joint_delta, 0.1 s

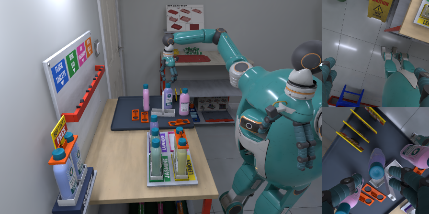R joints 79 124 -71 103 112 -86 -120, 298 -568 199, 0 0 -100, -48 88 0, 44, tips 0 -31 145, 12 30 146, -12 30 146. L joints 14 134 31 123 -37 88 -42, 270 255 316, 0 0 -100, 0 -100 0, 126, tips 0 75 145, 12 -74 147, -12 -74 147. Torso joints 469. Base. Camera 714 594 676, -27 -84 -47, -95 30 0

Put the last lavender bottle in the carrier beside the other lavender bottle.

R503500478509495521501491t500506499i500496499m500495499 L502499500500500502501500 B500500500
